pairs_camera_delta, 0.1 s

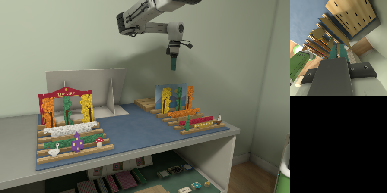R 166 -168 1220, -3 96 27, 15 -26 95, 12. Base. Camera 427, 3 -96 -26

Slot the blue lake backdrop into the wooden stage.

position x=-1 y=+19 z=+5 rotation rx=+0.2 ry=-8.8 rz=-2.4 | base forward=+0 left=+0 turn_left=+0.0
